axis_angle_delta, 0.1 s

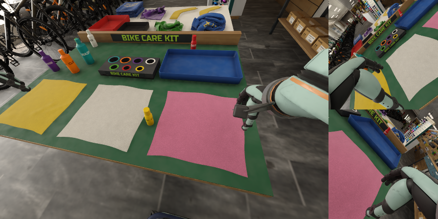R 499 -115 76, 0 0 -100, 100 0 0, 64, tips 13 1 105, 18 77 106, 4 78 105. L 369 421 177, 0 -6 -100, -100 -3 0, 81, tips 13 10 103, 18 -89 104, 3 -90 105. Base. Camera 270 22 360, 58 20 -79, 21 -97 -8

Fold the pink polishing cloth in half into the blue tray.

right position: 0.3 -0.2 -0.3; rotation: -0.28 -0.96 -0.05 0.1; gripper: 5.8; thumb: 0.0 0.1 0.0; index: 0.0 -0.1 0.0; middle: 0.0 -0.2 0.0
left position: 0.0 0.0 0.0
base: 0.0 0.0 0.0
